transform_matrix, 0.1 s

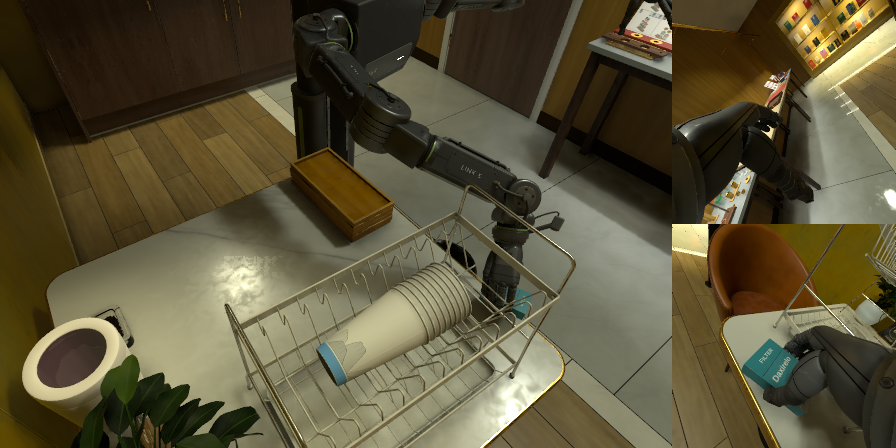R 690 -294 807, 20 5 -98, 32 -95 1, 49, tips 13 9 104, 18 71 105, 3 70 105, -10 68 102, -23 67 92. L 591 432 1097, 38 1 -93, -93 -5 -38, 81, tips 12 14 101, 18 -92 103, 3 -93 104, -10 -93 101, -24 -92 83. Base. Camera 780 -879 1509, -49 50 -71, 72 69 0
right matrix: 0.927 0.319 0.195 0.690 0.315 -0.948 0.054 -0.294 0.202 0.011 -0.979 0.807; gripper: 0.049; thumb: 0.013 0.009 0.104; index: 0.018 0.071 0.105; middle: 0.003 0.070 0.105; ring: -0.010 0.068 0.102; little: -0.023 0.067 0.092
left matrix: 0.049 -0.926 0.375 0.591 -0.999 -0.047 0.014 0.432 0.005 -0.376 -0.927 1.097; gripper: 0.081; thumb: 0.012 0.014 0.101; index: 0.018 -0.092 0.103; middle: 0.003 -0.093 0.104; ring: -0.010 -0.093 0.101; little: -0.024 -0.092 0.083
base: 0.000 0.000 0.000

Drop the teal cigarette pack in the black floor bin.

right matrix: 0.784 0.604 0.146 0.675 0.595 -0.797 0.101 -0.277 0.178 0.008 -0.984 0.856; gripper: 0.034; thumb: 0.013 0.025 0.103; index: 0.017 0.062 0.104; middle: 0.003 0.065 0.104; ring: -0.010 0.066 0.102; little: -0.023 0.066 0.092
left matrix: 0.049 -0.925 0.376 0.590 -0.999 -0.047 0.015 0.432 0.003 -0.376 -0.927 1.097; thumb: 0.012 0.015 0.101; ring: -0.010 -0.092 0.101
